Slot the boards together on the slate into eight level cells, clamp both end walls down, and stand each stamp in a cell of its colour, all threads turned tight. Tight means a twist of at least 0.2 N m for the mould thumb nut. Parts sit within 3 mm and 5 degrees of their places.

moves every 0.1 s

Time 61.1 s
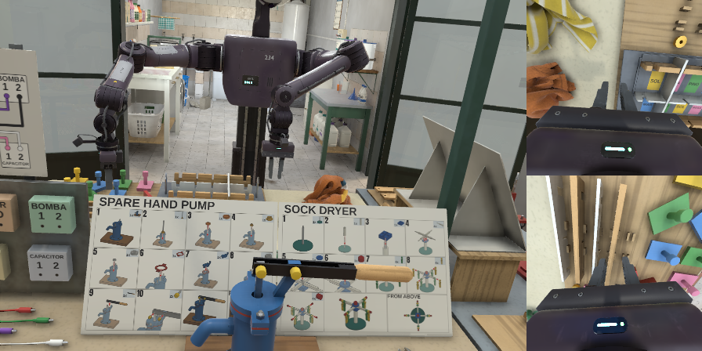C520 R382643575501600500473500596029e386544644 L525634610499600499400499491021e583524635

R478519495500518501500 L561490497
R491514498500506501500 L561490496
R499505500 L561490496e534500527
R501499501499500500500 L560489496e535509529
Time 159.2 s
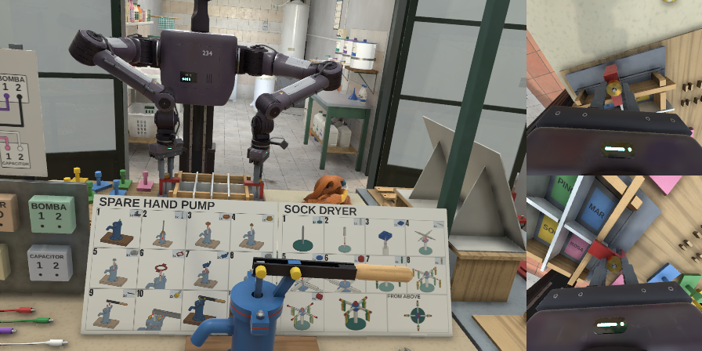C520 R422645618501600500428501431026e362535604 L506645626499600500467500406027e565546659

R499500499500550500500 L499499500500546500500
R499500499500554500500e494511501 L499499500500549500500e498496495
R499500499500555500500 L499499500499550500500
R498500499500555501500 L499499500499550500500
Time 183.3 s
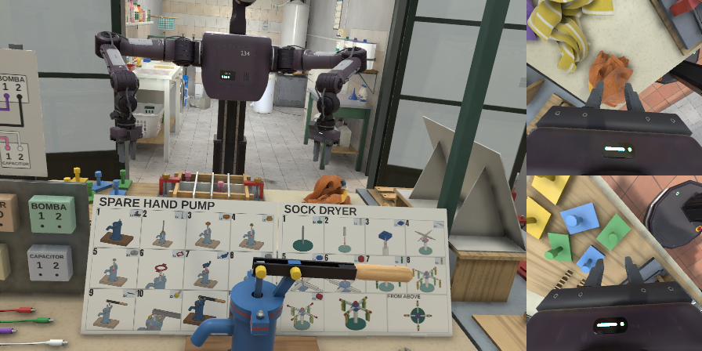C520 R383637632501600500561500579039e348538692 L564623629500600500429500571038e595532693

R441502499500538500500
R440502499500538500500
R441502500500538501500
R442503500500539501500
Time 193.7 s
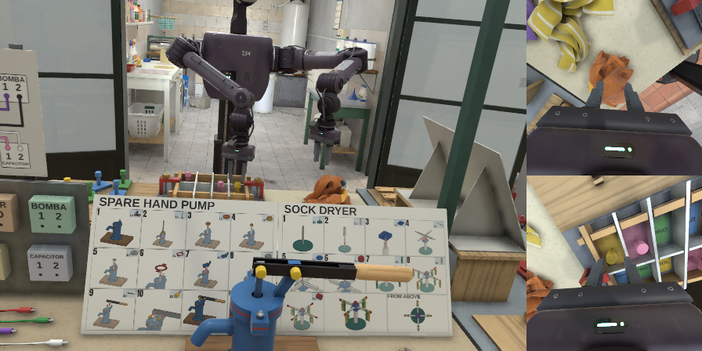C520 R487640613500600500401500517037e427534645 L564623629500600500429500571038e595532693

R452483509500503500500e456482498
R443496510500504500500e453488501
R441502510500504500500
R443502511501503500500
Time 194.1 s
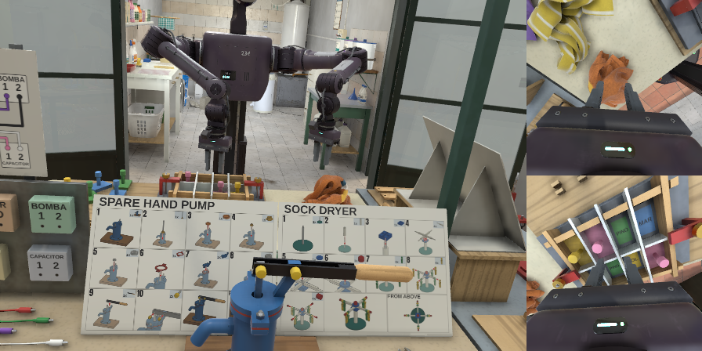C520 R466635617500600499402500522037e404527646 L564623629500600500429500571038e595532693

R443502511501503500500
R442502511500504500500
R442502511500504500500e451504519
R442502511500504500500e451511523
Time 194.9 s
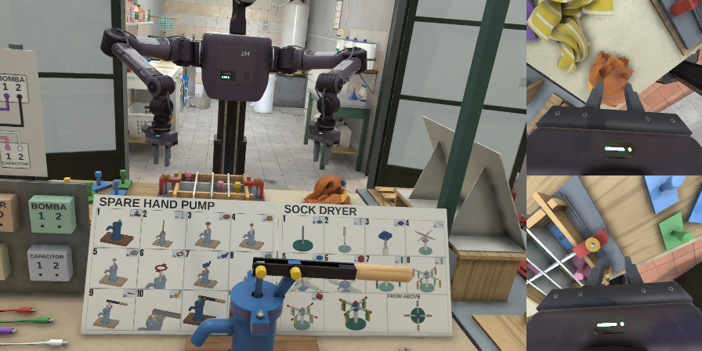C520 R413637629500600500406500534037e361534670 L564623629500600500429500571038e595532693

R443502511500503500500
R444502511500504500500
R444503510500504501500
R448504510500504501500
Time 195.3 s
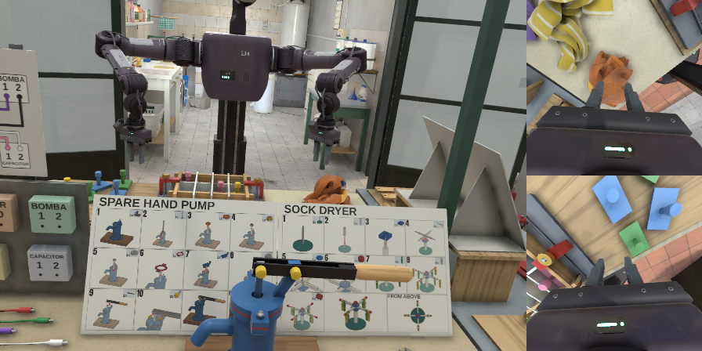C520 R388639634500600500408500539037e349538689 L564623629500600500429500571038e595532693

R462509507
R479513504500501500500
R491509503
hold
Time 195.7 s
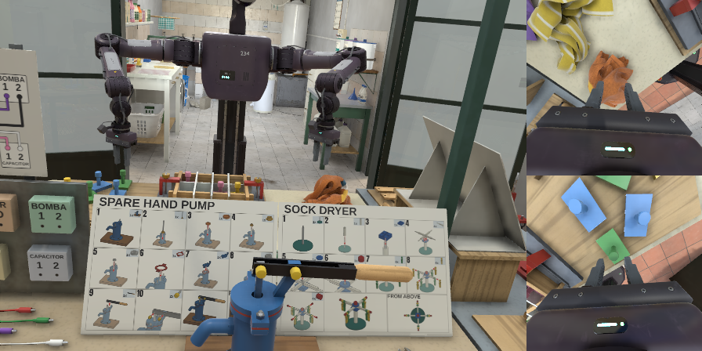C520 R376643637500600500409500541037e346540696 L564623629500600500429500571038e594532693

hold
hold
hold
hold
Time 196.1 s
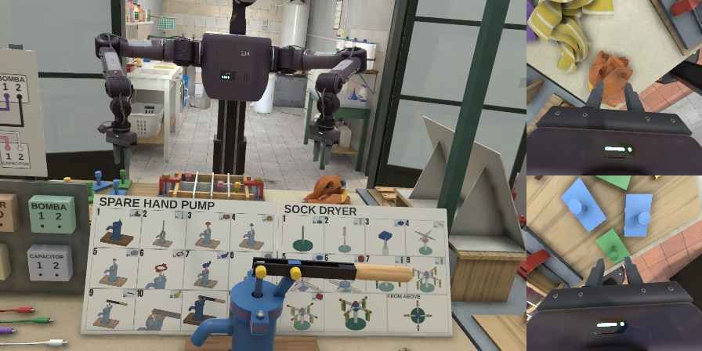C520 R376643637500600500409500541037e346540696 L564623629500600500429500571038e594532693

R501499500
R502499500
R502499500
hold
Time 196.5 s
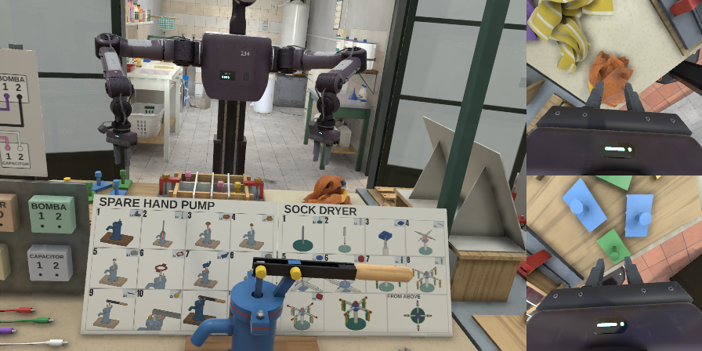C520 R377643636500600500409500541037e346540695 L564623629500600500429500571038e594532693

hold
hold
R500511502
R500522503
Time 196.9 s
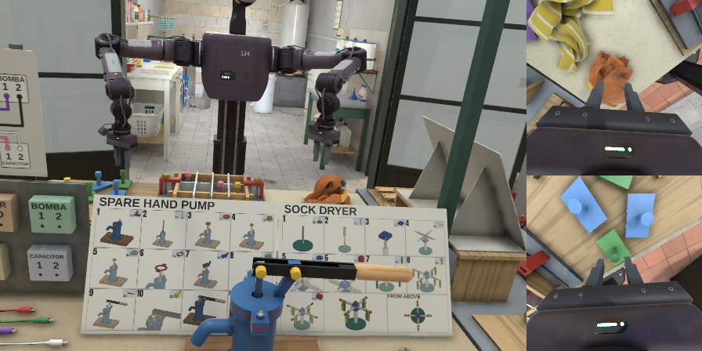C520 R377646637500600500409500541037e347540694 L564623629500600500429500571038e594532693

R500524503e504508491 Le499501497
R500520502500500500464e503509494
R500512502
hold
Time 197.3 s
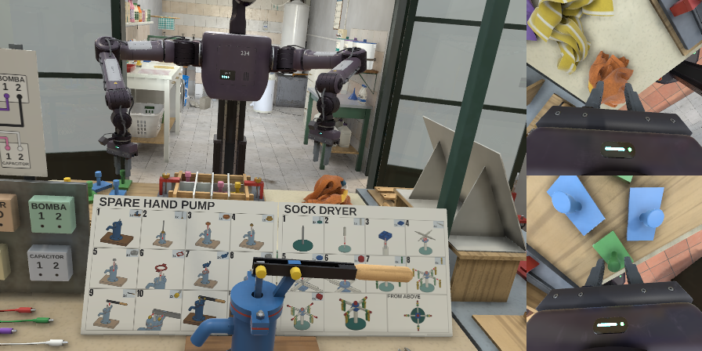C520 R377654637500600501409500541035e348543692 L564623629500600500429500571038e595533693

hold
hold
hold
R500497501
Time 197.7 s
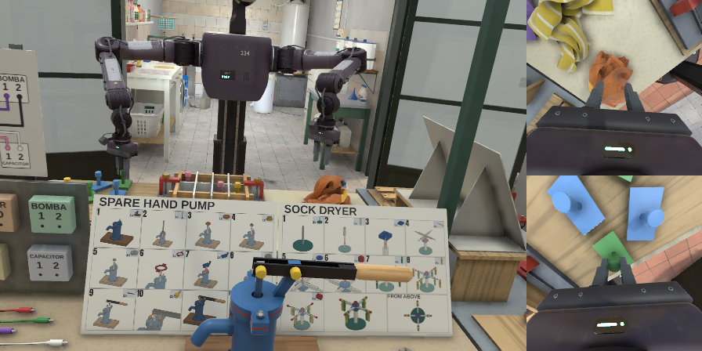C520 R377654637500600501409500541021e348543692 L564623629500600500429500571038e595533693

R500484501
R500468501
R500452501
R503442501
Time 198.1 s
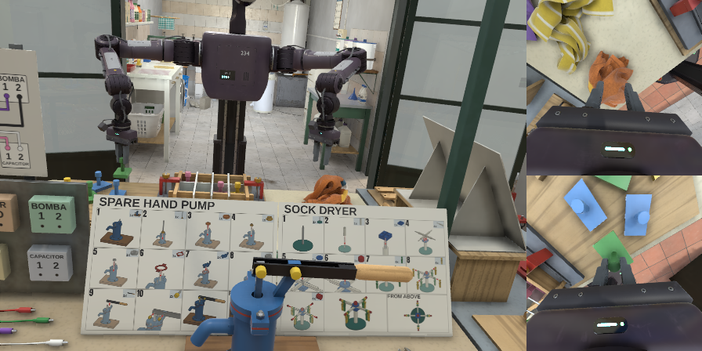C520 R377638637500600500409500541021e346541697 L564623629500600500429500571038e595533693

R513443498
R525453494
R542473488
R556490484500500500500e522484454
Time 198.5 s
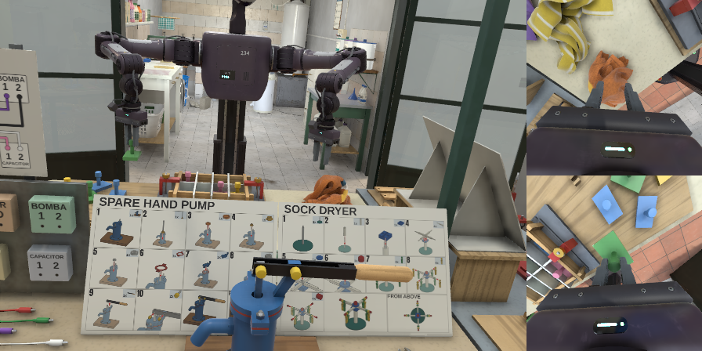C520 R390621632500600500409500541021e347538693 L564623629500600500429500571038e594533693

R561498483e530476449
R561498483e536478450
R560499485e539486454
R560499486e546488456
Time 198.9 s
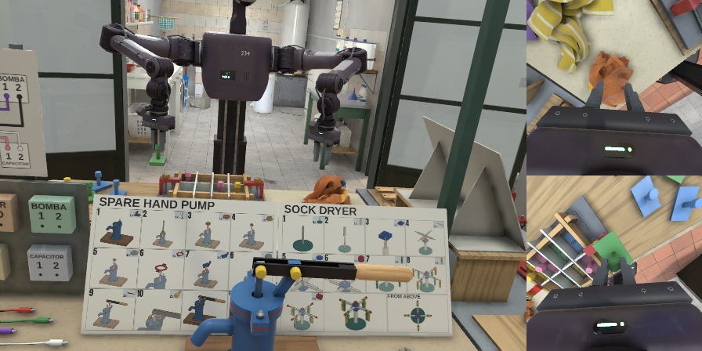C520 R414621624500600500409500541021e361530671 L564623629500600500429500571038e595533693

R560499484e550487460
R559499483e551492465
R559499484e554499469
R559501485e556504473
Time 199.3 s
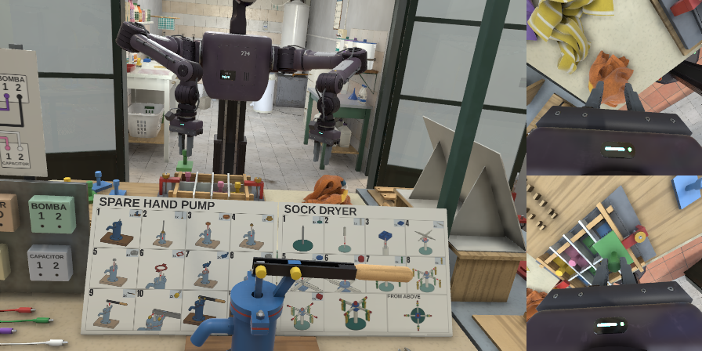C520 R443622615500600501409500541021e382526654 L564623629500600500429500571038e595533693

R552512486e551509479
R541524490
R522529495
R505527499
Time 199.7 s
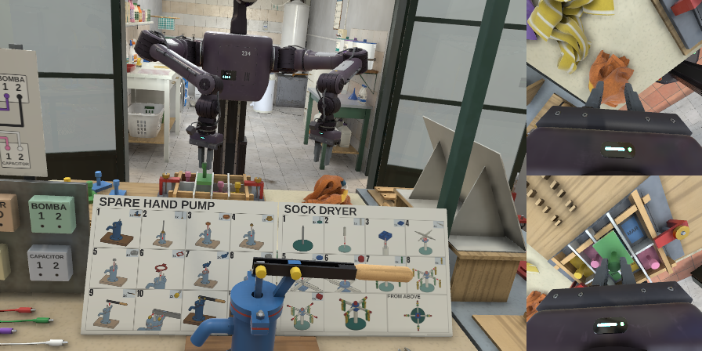C520 R459632610500600500409500541021e401532646 L564623629500600500429500571038e595533693

R497516500
hold
hold
hold
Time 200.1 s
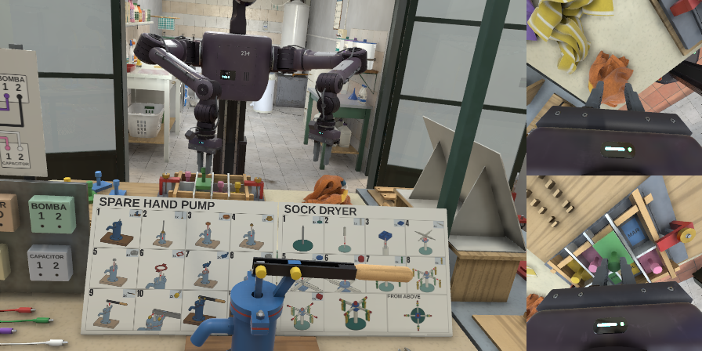C520 R458635610500600500409500541021e401534646 L564623629500600500429500571038e595533693

hold
hold
R497499501
hold
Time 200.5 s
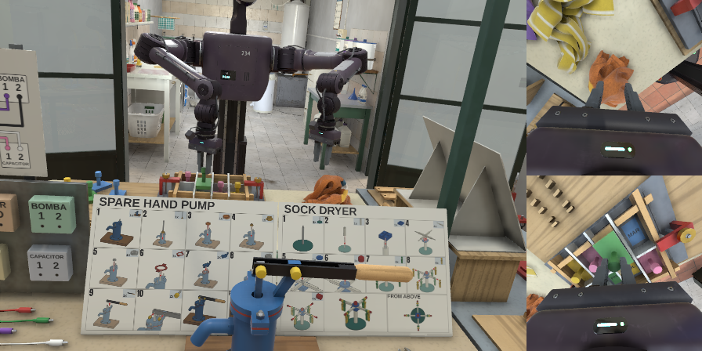C520 R458635610500600500409500541021e401534646 L564623629500600500429500571038e595533693

hold
hold
hold
R499501503499502500500
R499503504
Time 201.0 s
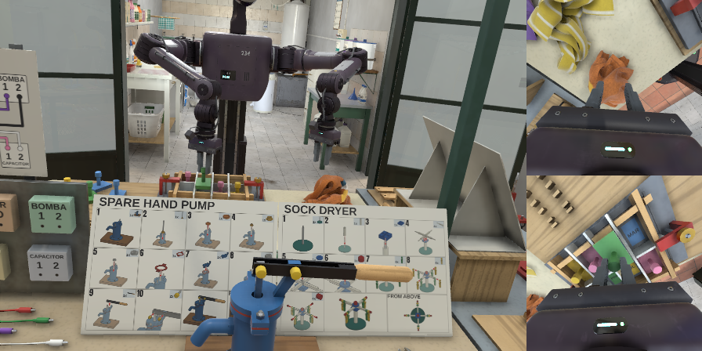C520 R458635610500600500409500542021e400534646 L564623629500600500429500571038e595533693

R499504503499501500500
R499505501
R499506501
R499506501
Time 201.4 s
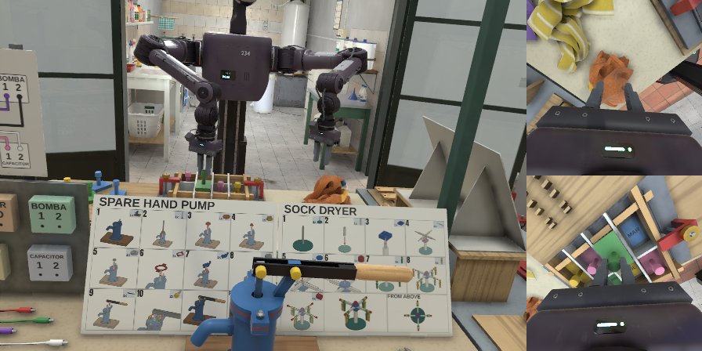C520 R458637610500600499410501543021e401536646 L564623629500600500429500571038e595533693

R499503501
hold
hold
R498507501
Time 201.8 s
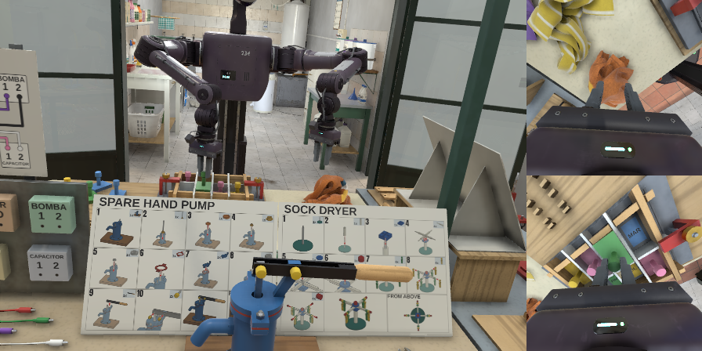C520 R458638610500600499410500543021e401536646 L564623629500600500429500571038e595533693

R498515501
R499517501
R499514501
R499511502
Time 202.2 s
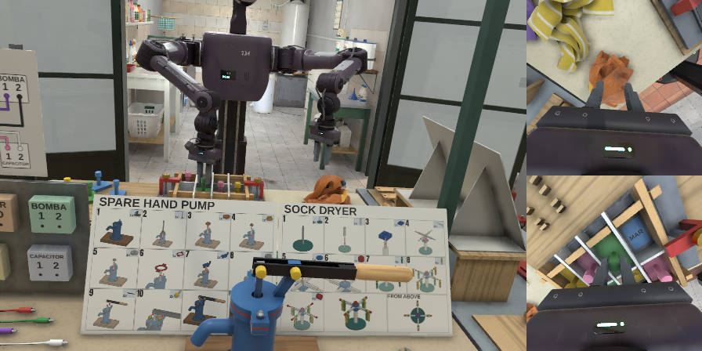C520 R458645610500600499410500543021e402540646 L564623629500600500429500571038e595533693

R499507501
R499504501
R499502501500500500515
hold
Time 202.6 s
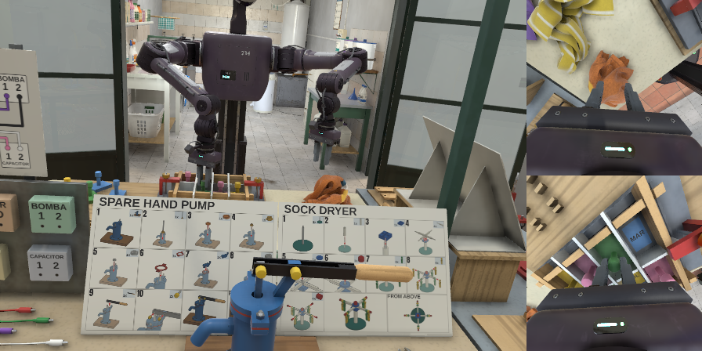C520 R458647610500600499410500543021e403541645 L564623629500600500429500571038e595533693

hold
hold
R499501501
hold
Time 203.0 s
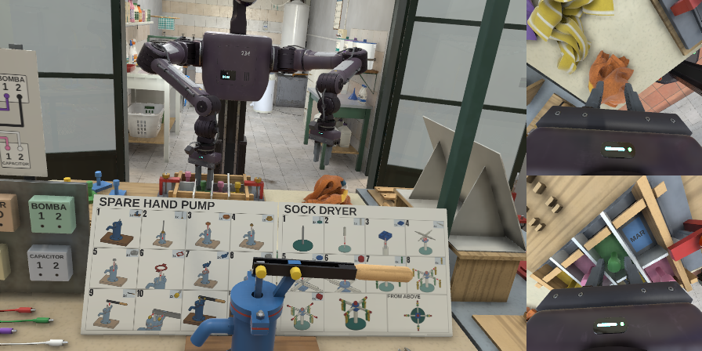C520 R458648610500600499410500543036e403542645 L564623629500600500429500571038e595533693

R499496501
R498483501
R497469501
R487460501500501500503e485475504
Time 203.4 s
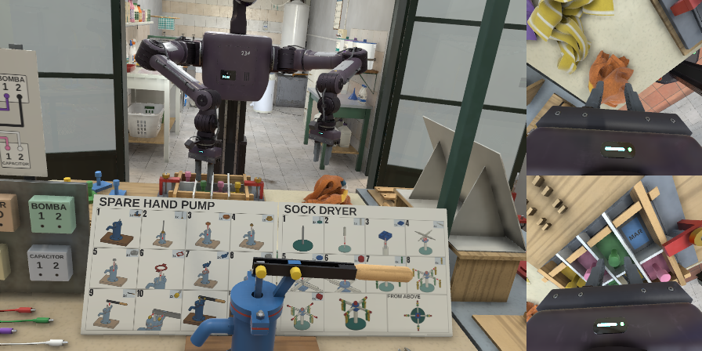C520 R458641610500600499410500543036e401538646 L564623629500600500429500571038e595533693

R474460500501502500500
R456477499501504500500
R442497498500505500500
R436507498500506500500
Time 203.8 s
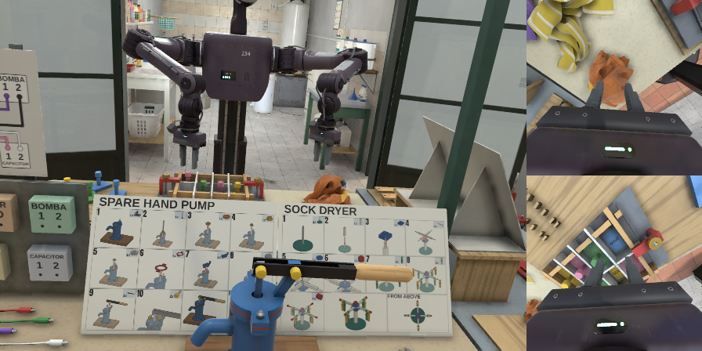C520 R440631610500600499412500548039e386531652 L564623629500600500429500571038e595533693

R436508498501506500500
R437508498501505500500e469501518
R437508498500505500500
R438507498500505500500
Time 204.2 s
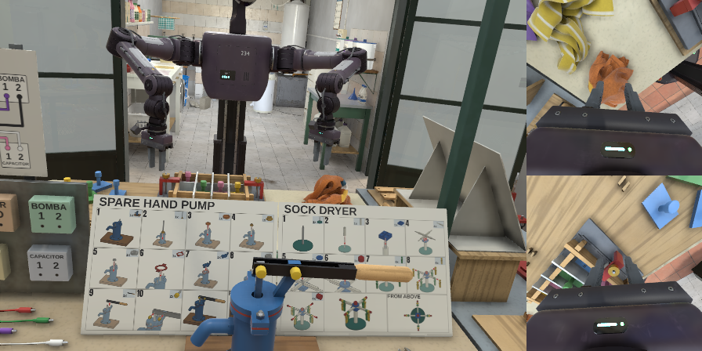C520 R412635610500600500417500555039e370532662 L564623629500600500429500571038e595533693

R438507499500506500500
R439507498500506500500
R442509498500505501500
R458513499500503501500
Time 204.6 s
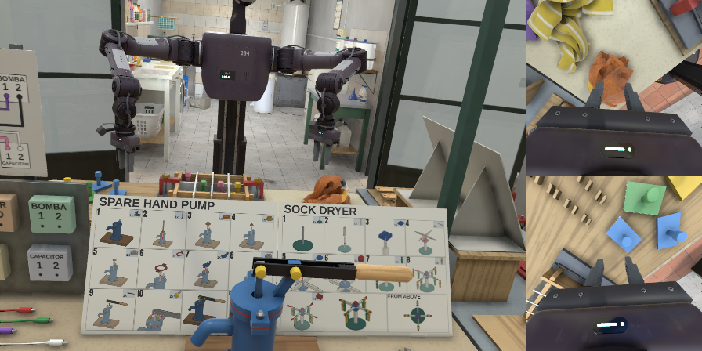C520 R386639610500600500421500562039e360535671 L564623629500600500429500571038e595533693

R475515500500502500500
R489510501
hold
hold
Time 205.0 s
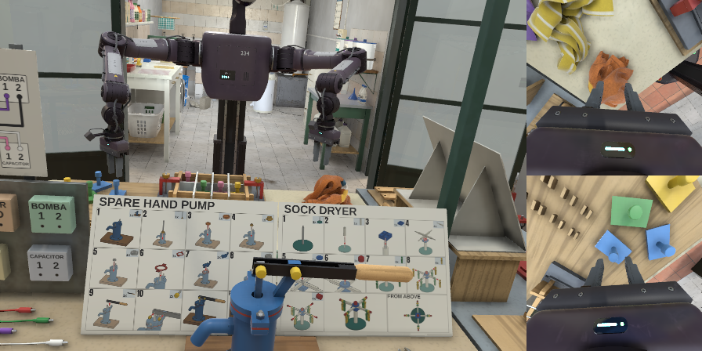C520 R379643610501600500422500563039e359537672 L564623629500600500429500571038e595533693

hold
hold
hold
R501499501
R502499501
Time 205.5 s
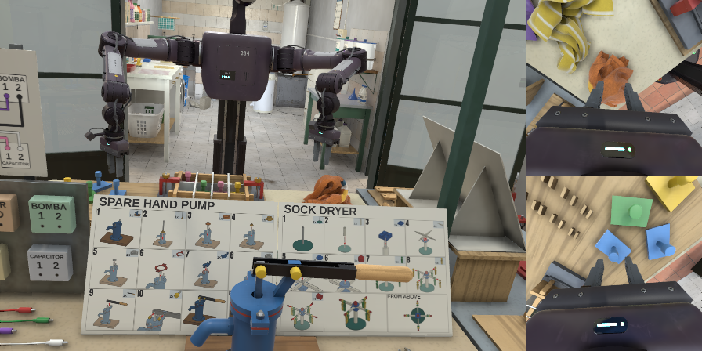C520 R379643610500600500423500563039e359537672 L564623629500600500429500571038e595533693

hold
hold
hold
R500510502
R500521501
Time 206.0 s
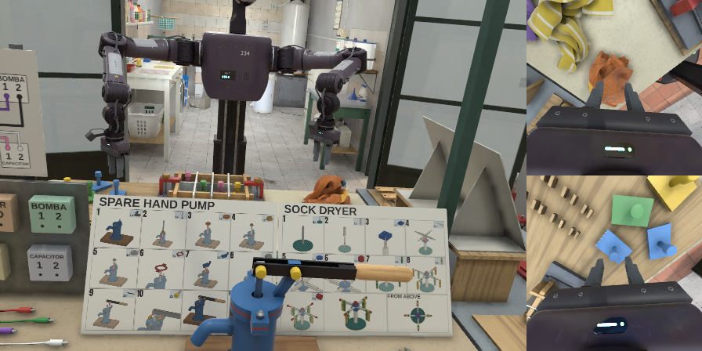C520 R379645610500600500423500563039e359538672 L564623629500600500429500571038e595533693

R500524501
R500520501499500500461
R500511501
hold
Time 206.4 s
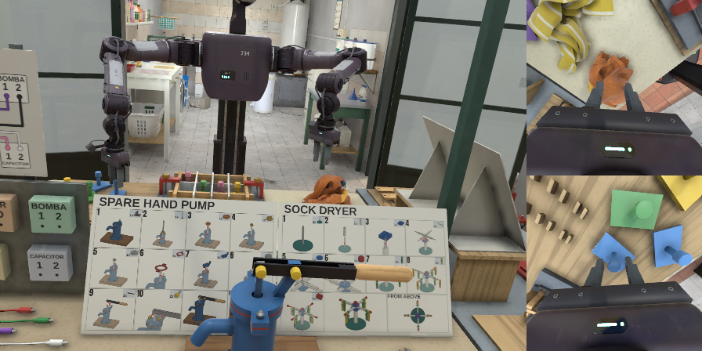C520 R379654610500600500423500563039e361542669 L564623629500600500429500571038e595533693

hold
hold
hold
hold
